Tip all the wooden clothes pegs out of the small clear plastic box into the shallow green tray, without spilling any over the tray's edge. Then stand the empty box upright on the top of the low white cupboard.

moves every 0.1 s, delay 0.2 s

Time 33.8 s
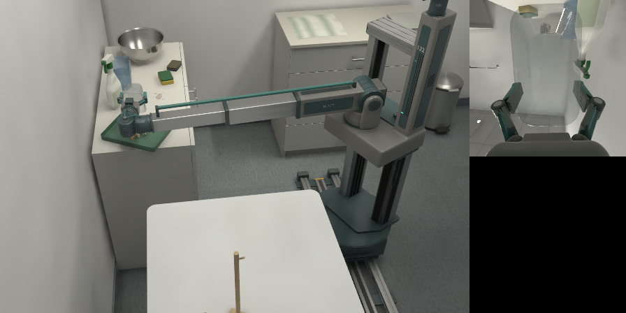C539 R391800726497498600400500497088e417801674

R501497507483501499500
R502497509480503499500
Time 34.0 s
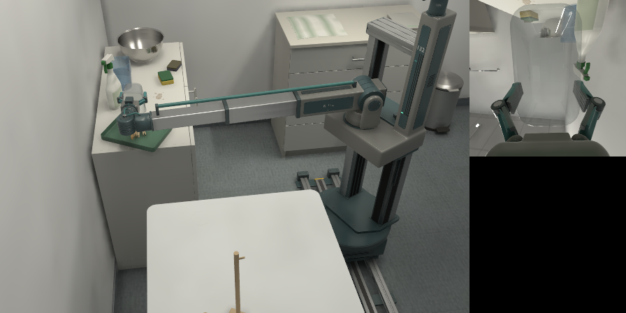C539 R391800727497508600400500497088e417797674

R503498510479505500500
R504498512479507500500
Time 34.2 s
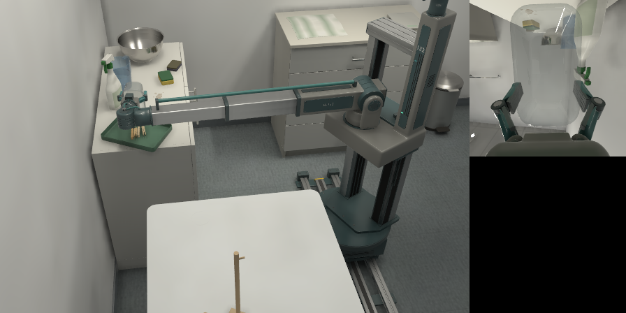C539 R392799728499521598400500499088e417790676

R505498514479508501500
R505498515479508501500
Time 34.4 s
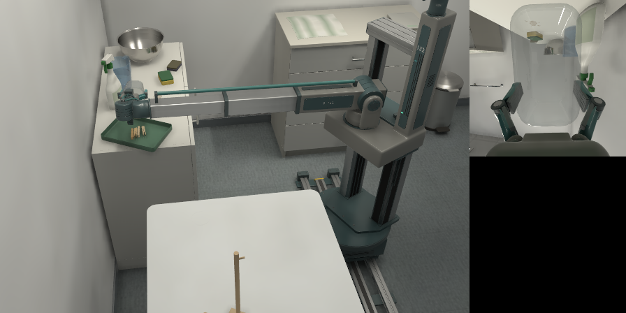C539 R392799730503531595400500503088e415783680

R507499515479509502500
R507500516480509502500
